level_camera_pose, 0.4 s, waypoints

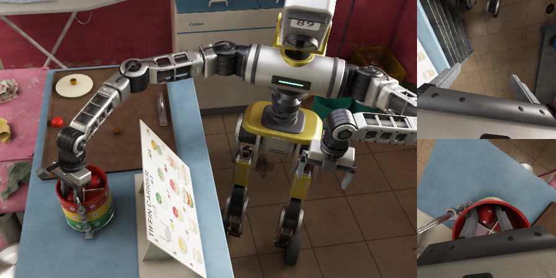R -376 1056 748, -15 97 -21, -81 0 58, 39. L 338 924 732, 0 100 0, 97 0 -26, 110. Base. Camera 1189, 2 73 69, 100 -3 0
R406764437485597479419500558039 L584731433500600500597500474110 B500500500

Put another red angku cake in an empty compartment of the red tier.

R406765437485597479419500558049
